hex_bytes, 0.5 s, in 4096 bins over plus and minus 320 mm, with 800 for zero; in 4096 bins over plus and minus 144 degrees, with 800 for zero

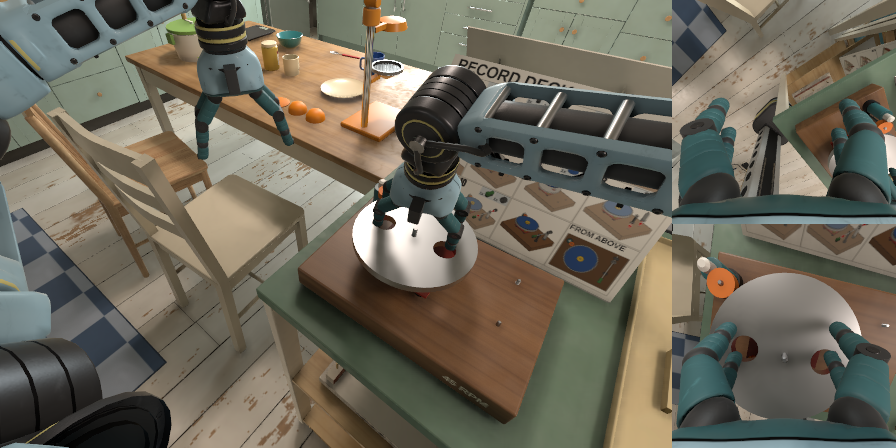R 127 363 357, 12 95 29, 91 1 -42, 97, tips 19 -57 132, 19 55 132, -19 56 132, -19 -59 132. L -143 279 458, -1 100 1, 95 0 30, 112, tips 19 65 131, 19 -65 131, -19 -65 131, -19 65 131. Base. Camera 491, 0 72 70, 100 0 0

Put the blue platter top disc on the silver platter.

81C8E07B989F8DF6D50008007FA80080080980080080680080081F8086DFA9D8757AD8EF9B5000800800800800800800800800800800800800800800800
